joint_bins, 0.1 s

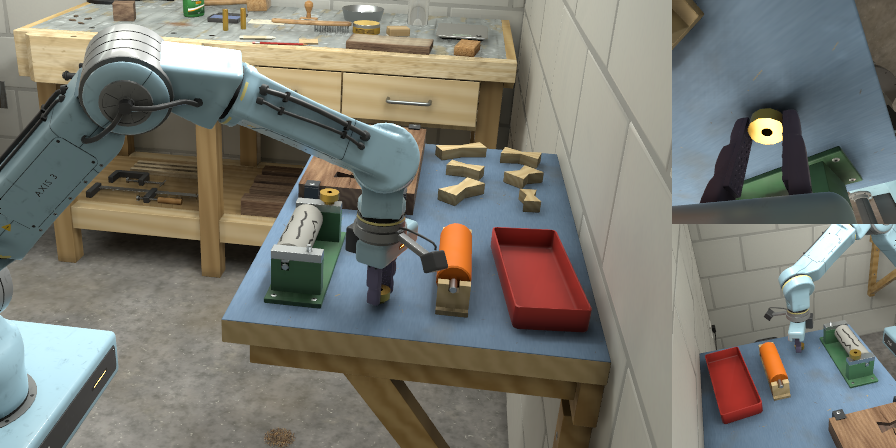R joints 6 36 28 85 -38 74 -153, 607 111 19, -1 1 -100, -38 -92 0, 27. Torso joints 370. Camera 683 -867 571, -12 90 -42, 99 15 3

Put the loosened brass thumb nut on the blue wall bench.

129 128 128 129 129 127 128 0 128
